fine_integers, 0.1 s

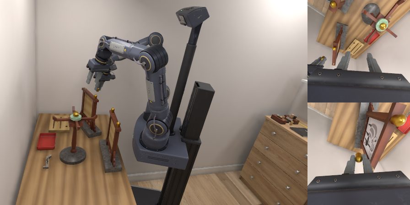R 474 -214 277, 25 -4 -97, 56 82 11, 19. L 445 55 422, 28 -11 -95, 58 81 8, 45. Base. Camera 169 1124 817, -6 -92 -39, -98 -2 20
47417,-21410,27656,8611,27597,537,1914,44491,5515,42181,8845,26941,-217,4512,0,0,0

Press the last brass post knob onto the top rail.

51521,-22072,30494,7534,28118,-108,0,44492,5533,42176,8843,26942,-230,4512,-11,3,0
